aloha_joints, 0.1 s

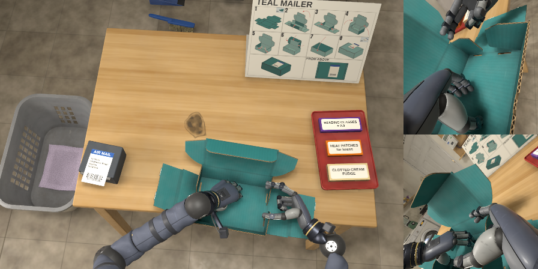R joints -19 26 7 117 95 -43 23, 426 -165 853, 11 99 -10, 99 -12 -10, 83, tips 17 1 125, 24 101 126, 6 97 125, -10 41 66, -22 39 59. L joints 27 15 -52 110 26 -76 7, 437 -44 758, 3 1 -100, -61 79 -1, 53, tips 14 -12 124, 21 -79 126, 4 -81 125, -12 -82 121, -28 -84 109. Torso joints 627. Base. Camera 95 11 2124, 39 3 -92, 5 -100 -1
[0.468, 0.256, -0.902, 1.923, 0.448, -1.330, 0.125, 0.55, 0.014, -0.012, 0.124, 0.021, -0.079, 0.126, 0.004, -0.081, 0.125, -0.012, -0.082, 0.121, -0.028, -0.084, 0.109, -0.330, 0.447, 0.118, 2.049, 1.654, -0.758, 0.407, 0.87, 0.017, 0.001, 0.125, 0.024, 0.101, 0.126, 0.006, 0.097, 0.125, -0.010, 0.041, 0.066, -0.022, 0.039, 0.059, 0.627, 0.000, 0.000, 0.000]

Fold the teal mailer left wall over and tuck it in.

[0.449, 0.267, -0.904, 1.910, 0.443, -1.291, 0.116, 0.55, 0.015, -0.013, 0.124, 0.021, -0.081, 0.126, 0.004, -0.081, 0.125, -0.012, -0.082, 0.121, -0.028, -0.084, 0.109, -0.293, 0.488, 0.104, 2.053, 1.602, -0.752, 0.540, 0.84, 0.015, -0.001, 0.124, 0.024, 0.095, 0.126, 0.006, 0.095, 0.125, -0.010, 0.041, 0.066, -0.021, 0.039, 0.059, 0.626, 0.000, 0.000, 0.000]
